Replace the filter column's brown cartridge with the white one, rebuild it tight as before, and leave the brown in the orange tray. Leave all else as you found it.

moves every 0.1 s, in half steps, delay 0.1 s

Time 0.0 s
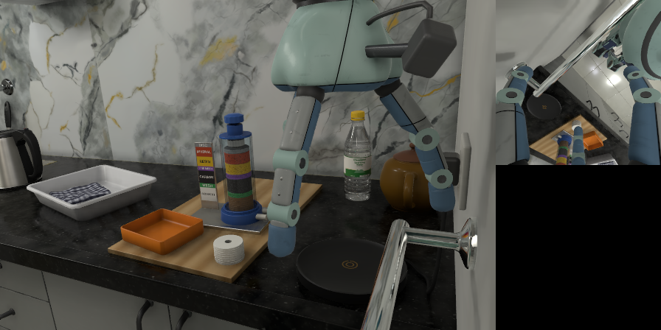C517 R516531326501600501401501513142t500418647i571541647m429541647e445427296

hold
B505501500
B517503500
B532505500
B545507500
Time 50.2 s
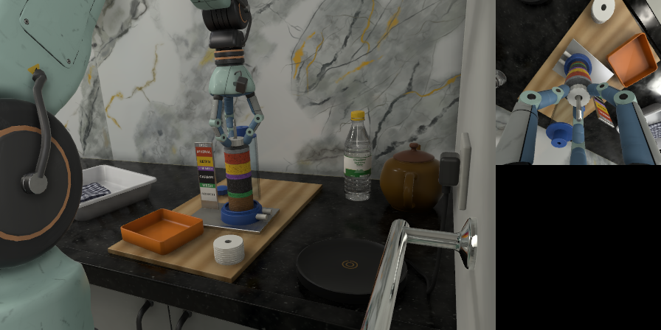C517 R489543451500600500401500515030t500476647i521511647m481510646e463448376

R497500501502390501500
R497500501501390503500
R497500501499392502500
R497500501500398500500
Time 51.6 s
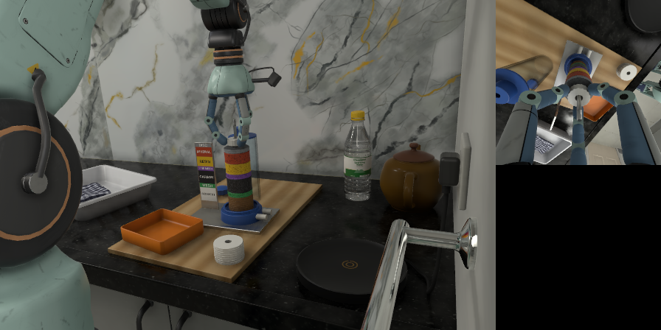C517 R488543451500600500445500416033t500475647i523513647m480511647e463448375

R500500500500592500500t500497500i502501500
R500500500498606499500
R500500500498608499500
R500500500499608497500
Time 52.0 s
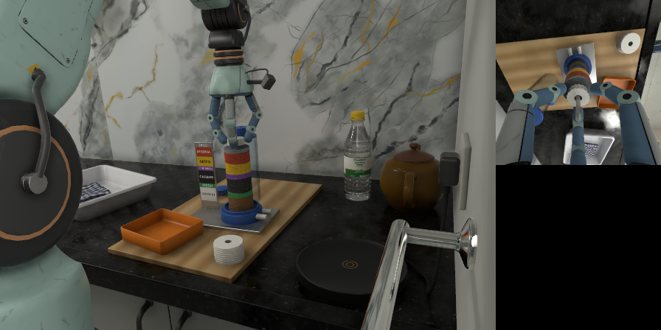C517 R488543451500600500407500464042t500471647i525515647m475514647e463448375

R500500500501610498500
R500500500500610500500
R500500500500608500500
R500500500498608499500
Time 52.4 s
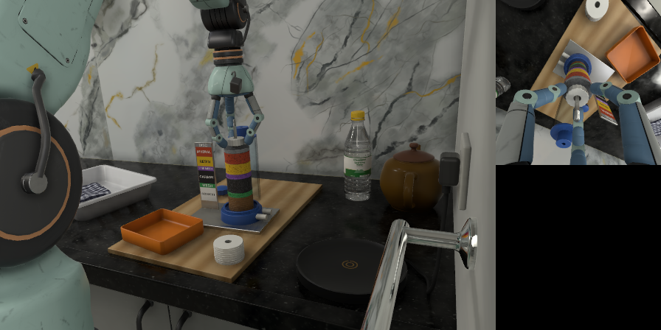C517 R488543451500600500410500544042t500471647i525514647m475514647e463448375

R500500500498608499500
R502500501501608498500
R502500501501608498500
R500500500500608500500
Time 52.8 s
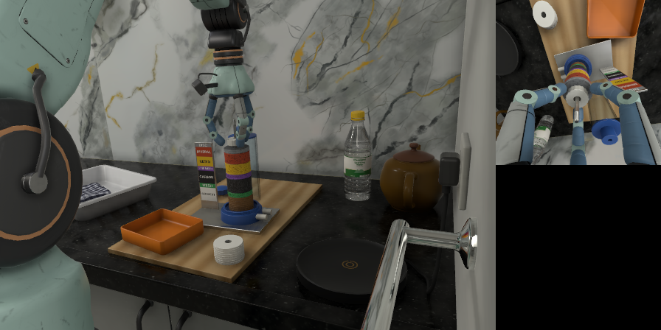C517 R489543451500600500472500596042t500471647i525514647m475514647e463448375

R500500500500610500500
R500500500500610500500
R500500500500608500500
R500500500498608499500
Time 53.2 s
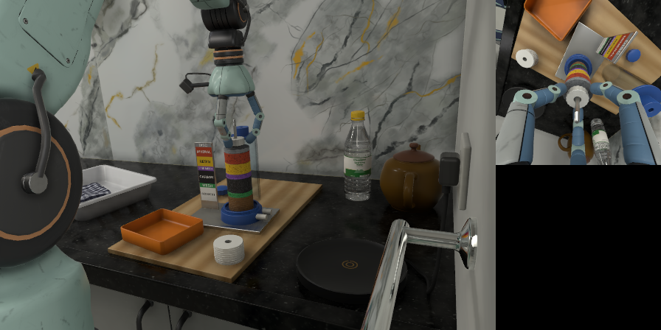C517 R489543451500600500551500586042t500471647i525514647m475514647e463448375

R500500500498608499500
R500500500501608498500
R500500500501610498500
R500500500500610500500
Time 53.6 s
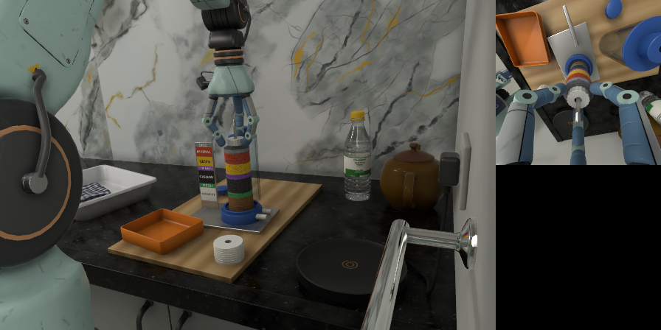C517 R489543451500600500598500521042t500471647i525514647m475514647e463448375

R500500500500608500500
R500500500499610497500
R500500500499610497500
R500500500500608500500
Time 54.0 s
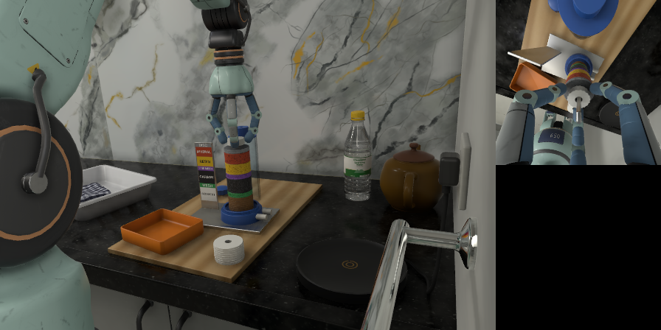C517 R489543451500600500581500441042t500471647i525514647m475514647e463448375

R502500501500608500500
R500500500500608500500
R500500500499600497500
R500500500499564497500
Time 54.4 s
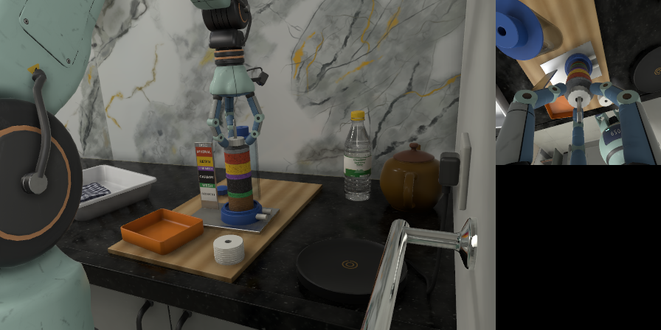C517 R489543451499600500513500401042t500471647i525514647m475514647e463448375

R500500500500522500500
hold
hold
hold
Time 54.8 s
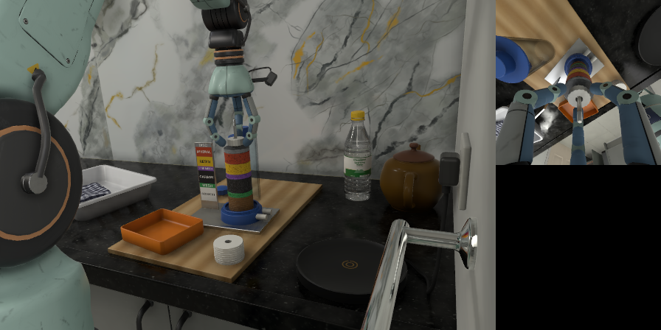C517 R489543451500600500484500401042t500471647i525514647m475514647e463448375

Rt500506500i494497500m505498500
hold
Rt500506500m505497500
Rt500506500i497498499m505497500
Rt500506500i499499499m501499500
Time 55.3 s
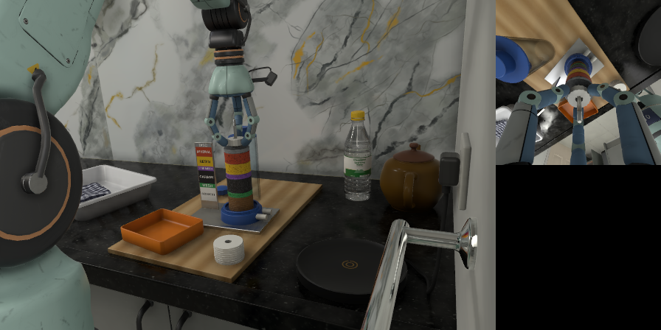C517 R489543451500600500484500401033t500476647i521512648m479513647e463448375

Rt500504498i494496497m504497498
Ri492496497m505497497
hold
R500500500500478500500i493496498
R498500499500436500500i494497498
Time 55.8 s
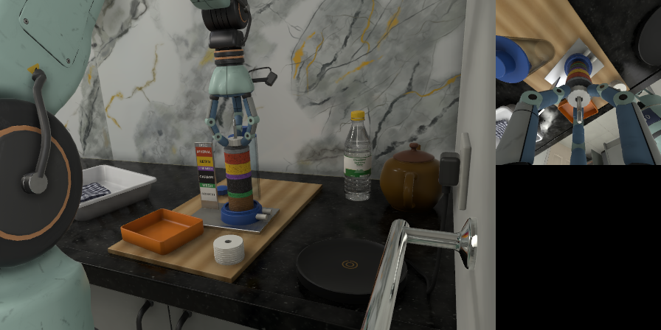C517 R489543451500600500484500401031t500478647i521512647m480512647e463448375

R498500499500406500500
R498500499499396502500
R498498499501396503500t500505498i493496497m506498498
R500500500502396501500i493495497m507498498
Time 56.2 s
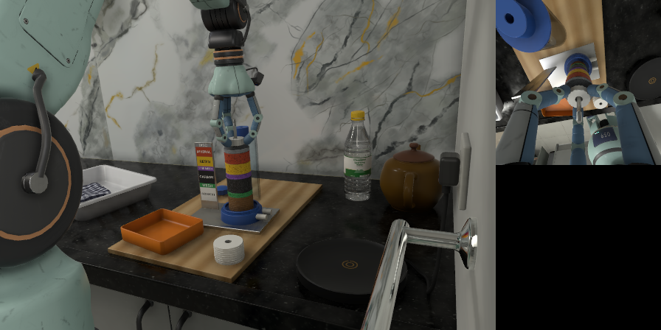C517 R489543451500600500545500411031t500477647i520512647m479511646e463448375

R498500499500396500500
R498498499499396502500t500505498
R501500498499396502500
R501500498502396501500m507497497
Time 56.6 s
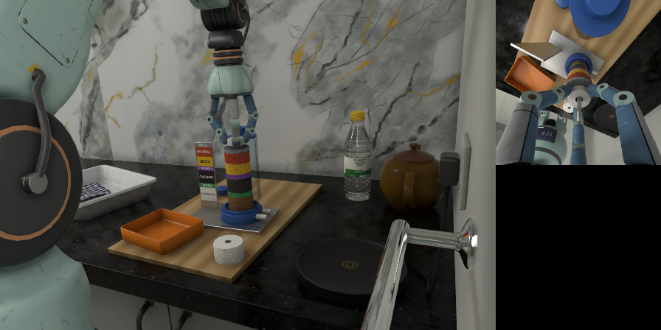C517 R489543451500600500595500469030t500478646i520512647m480512647e463448375

R501498498502398501500
R501498498499396502500
R500500500499396502500
R500500500500396500500
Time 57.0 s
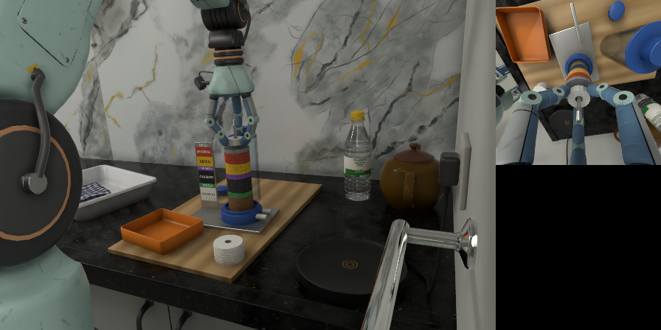C517 R489543451500600500589500546030t500478646i521512647m480512646e463447375

R501498498500396500500
R502498501499396502500
R502500501499398502500
R502500501500398500500
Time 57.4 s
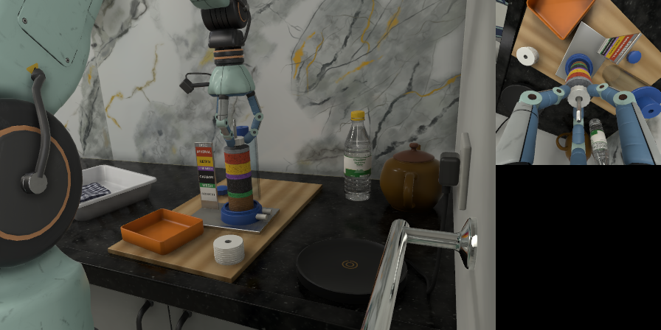C517 R489543451500600500530500595030t500478646i521512647m480512646e463448375

R500498500502394501500
R500498500499394502500
R502500501499396502500
R502500501500396500500
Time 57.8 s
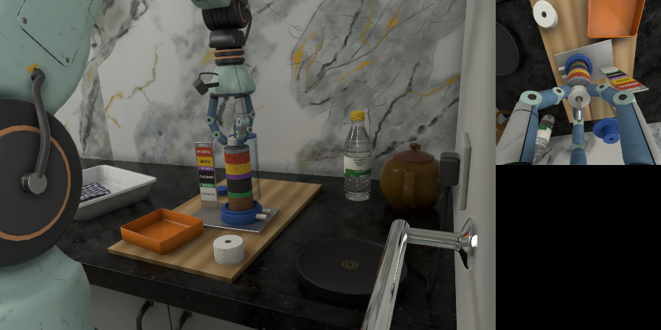C517 R489543451500600500454500589030t500478646i521512647m480512646e463448375

R500498500502396501500
R499498502500396500500
R499500502500396500500
R499500502500396500500
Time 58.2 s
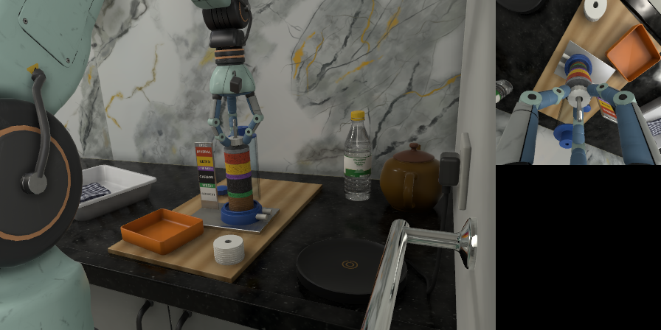C517 R489543451500600500404500529030t500478646i521512647m480512646e463448375

R500498500502396501500
R500498500501396503500
R499500502499396502500
R499500502500396500500
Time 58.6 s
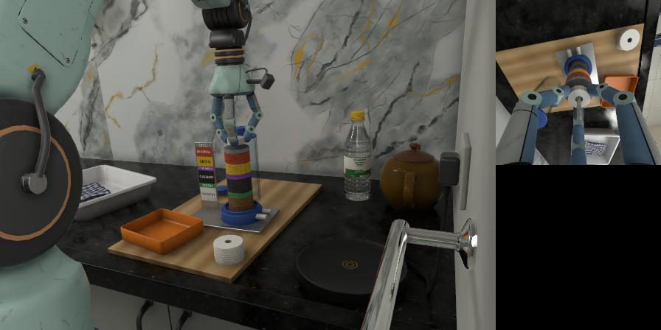C517 R489543451500600500412500453030t500478646i521512647m480512646e463448375

R500498500500420500500
R500498500500462500500
Ri493496497m506498498
Rt500503499i494497498m505498499
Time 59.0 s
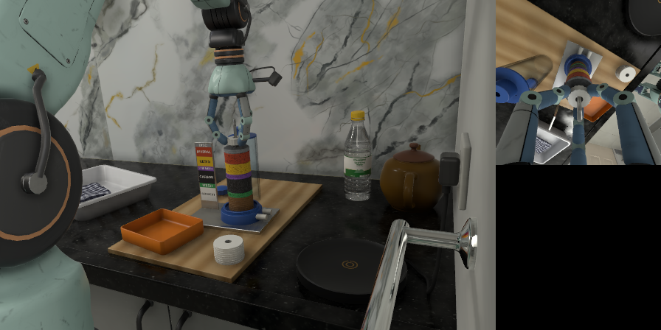C517 R489543451500600500451500413030t500478646i521512647m480512646e463448376

hold
Rt500502499i497498499m503499499
R500500500500506500500t500501500i500499500m500500499
R500500500500514500500t500498500i502501500m498501500
R500500500500522500500t500496500i503502500m497502500
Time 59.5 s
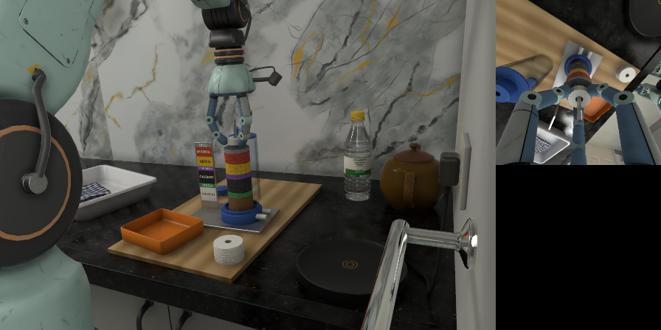C517 R489542451500600500449500414031t500477646i521512647m479513647e463448375

R500500500500546500500t500495500i504502500m496502500
R498500499500578500500m498501500
R498500499501600498500
R500500500499608497500t500499500i500501499m499500500
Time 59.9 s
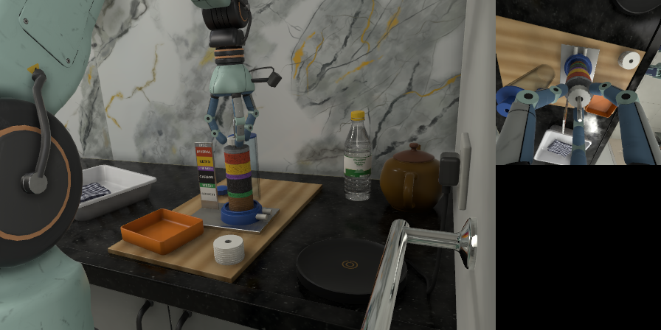C517 R489542451500600500416500446041t500472647i525514647m476515647e463448375

R500500500498608499500t500499500
R500500500500610500500
R500500500500608500500
R500500500500608500500
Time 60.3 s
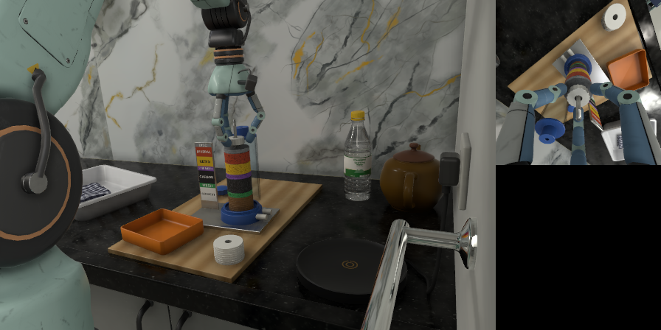C517 R489542451500600500401500514042t500471647i525515647m475514647e463448375

R500500500499610497500
R500500500499608497500
R500500500500608500500
R500500500500610500500
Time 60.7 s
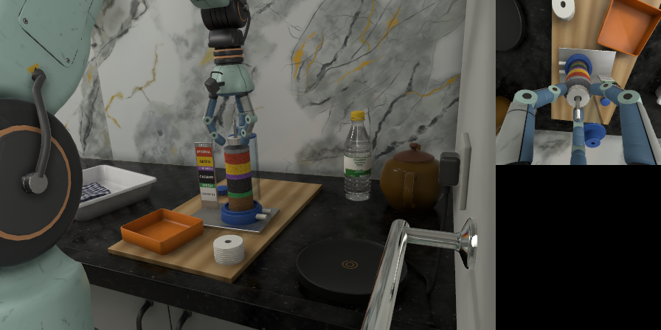C517 R489542451500600500443500582042t500471647i525515647m475515647e463448375

R500500500500610500500
R500500500500610500500
R500500500501610498500
R500500500499608497500
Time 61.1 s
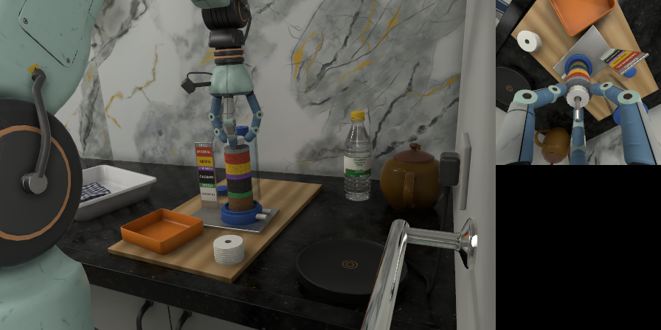C517 R489542451500600500523500597042t500471647i525515647m475515647e463448375

R500500500498608499500
R500500500500610500500
R500500500501608498500
R501500498501608498500
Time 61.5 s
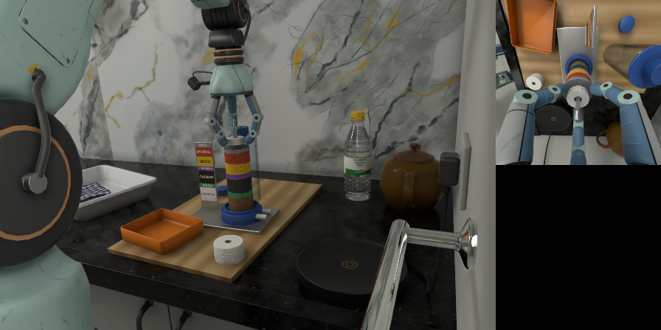C517 R489542451500600500587500549042t500471647i525515647m475515647e463448375

R500500500500608500500
R500500500500608500500
R500500500500608500500
R500500500501608498500
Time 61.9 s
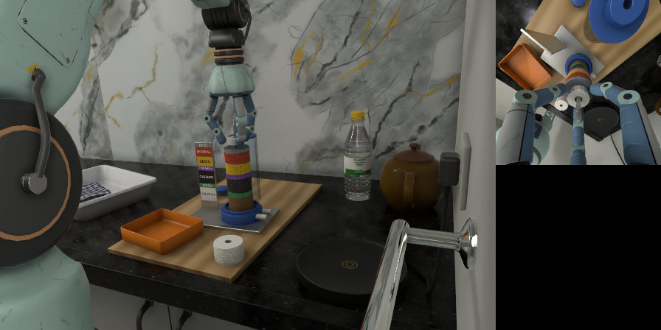C517 R489543451500600500595500469042t500471647i525515647m475515647e463448375

R500500500499608497500
R500500500498610499500
R500500500500610500500
R500500500500608500500
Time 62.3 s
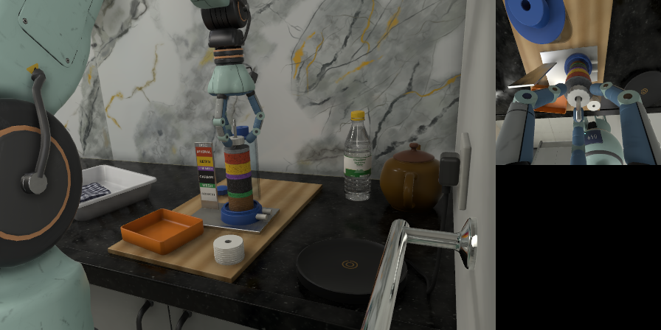C517 R489542451500600500542500409042t500471647i525515647m475515647e463448375

R500500500500582500500
R500500500500540500500
hold
hold
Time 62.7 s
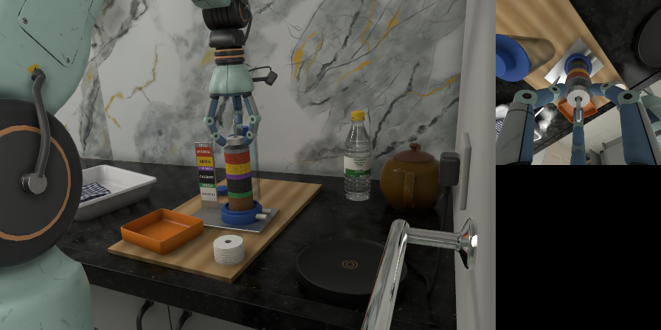C517 R489542451499600500484500401042t500471647i525515647m475515647e463448375

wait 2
Rt500505500i496497500m504497500
hold
Rt500505500m504497500
Rt500505500i496498500m505498500
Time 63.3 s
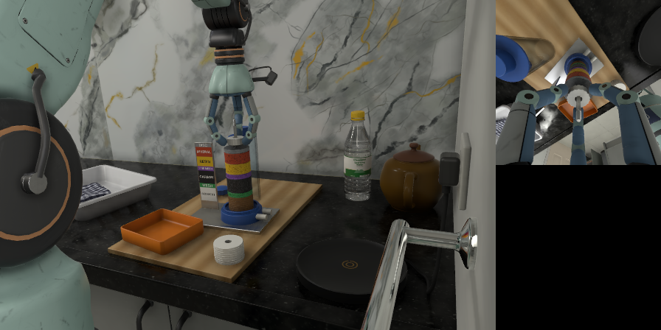C517 R489542451499600500485500401036t500475647i523513647m477513647e463448375

Rt500501500i499500500m505498500
Rt500503498i496498498m504498498
Rt500505498i493496497m506496497
Rt500504498i495497498m504498497
R500500500500478500500m504498498
R500500500500436500500
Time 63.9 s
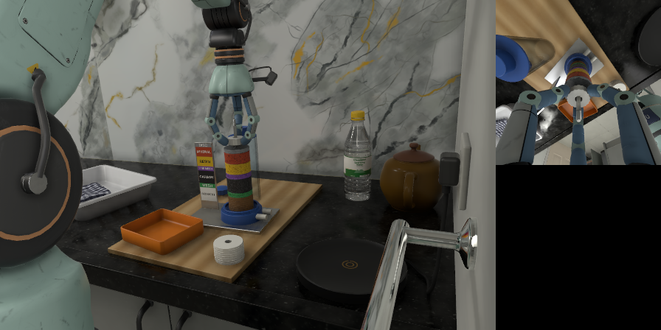C517 R489543451499600500487500401032t500476647i521512646m479512646e463448375

R500500500500406500500
R500500500500398500500t500504499m505498498
R501500498500398500500i495496498m506497498
R501500498502394501500t500505499
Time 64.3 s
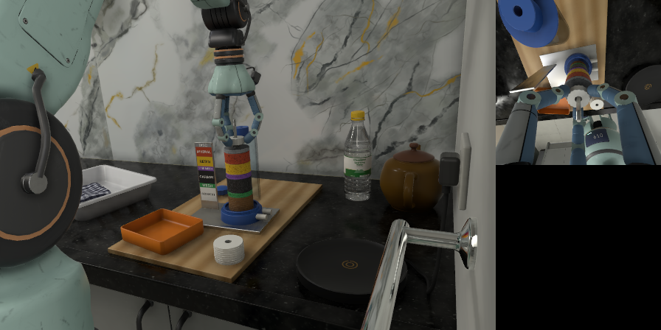C517 R489543451500600500553500415032t500476646i521512646m479511646e463448375

R501500498501396503500t500505498
R500500500499396502500
R500500500500396500500
R500500500500398500500
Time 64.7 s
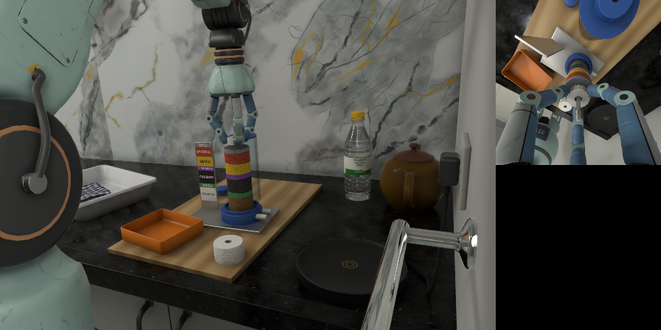C517 R489543451500600500598500479031t500477646i521512646m479511646e463448375

R501500498500396500500
R500500500499396502500
R500498500499396502500
R502500501501398503500
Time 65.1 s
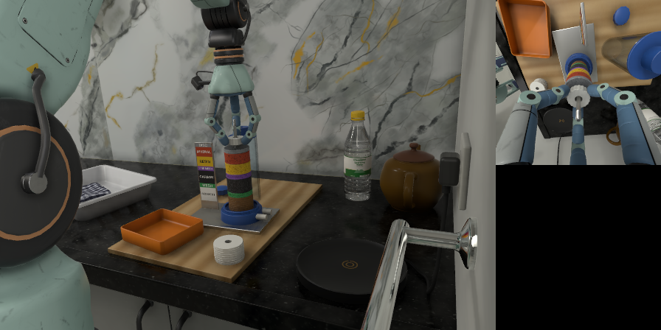C517 R489542451500600500578500563031t500477646i521512646m479511646e463447375

R500500500502398501500
R500498500500396500500
R500500500499396502500
R500500500499396502500
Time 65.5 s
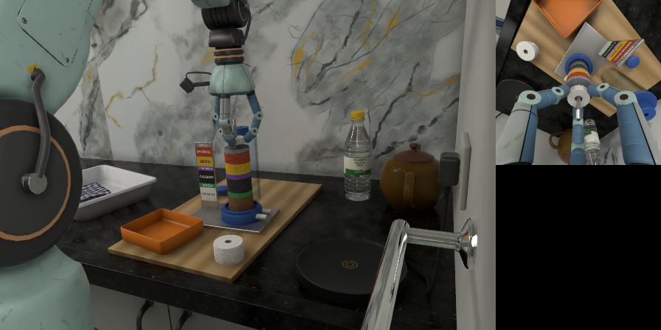C517 R489542451500600500521500598031t500477646i521512646m479511646e463447375

R500500500500398500500
R500500500500396500500
R500498500500396500500
R500500500499396502500
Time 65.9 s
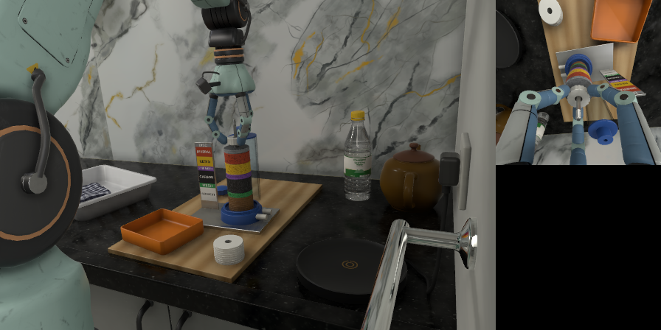C517 R489542451500600500445500584031t500477646i521512646m479511646e463447375

R500500500499396502500
R500500500502396501500
R500500500502394501500i495495498m506498498
R500500500500396500500
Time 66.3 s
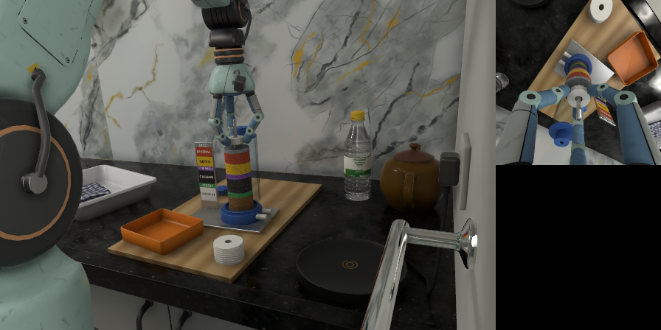C517 R489542451500600501402500520031t500477646i521512646m479511646e463447375

R500500500500396500500
R500498500500396500500
R500498500499396502500
R500500500499396502500
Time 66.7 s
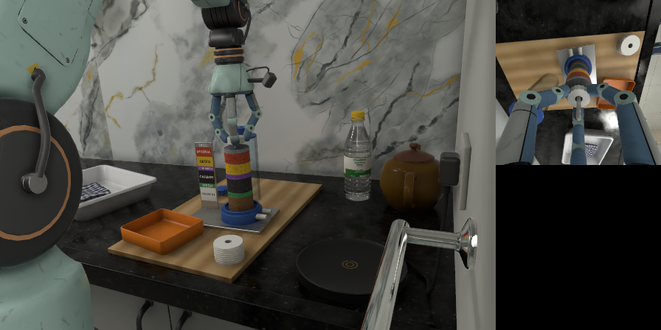C517 R489542451500600500423500436031t500477646i521511647m480512646e463448375

R500500500500420500500
R498496499500460500500
R500494500
hold
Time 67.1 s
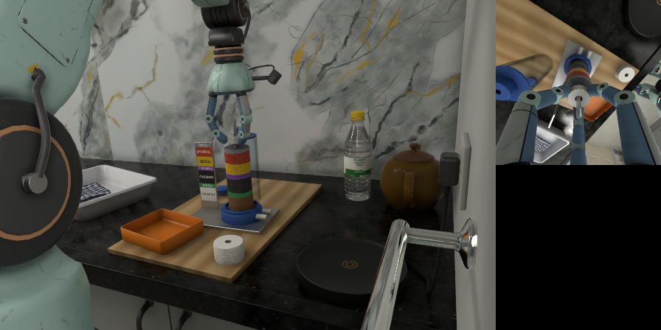C517 R489542451500600500451500413031t500477646i521511647m480512646e463447375

Ri493497497m505496497
hold
hold
hold
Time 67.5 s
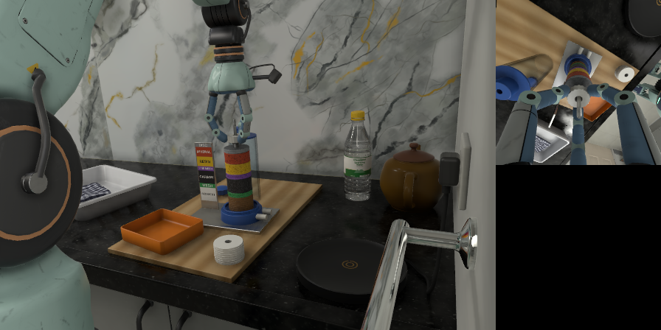C517 R489541451500600500451500413031t500477646i521512646m479511646e463447375

R500490500t500508497i491494496m510495496
R500476500i490493496m511495496
R500454500i490493495
R500438500t500508497
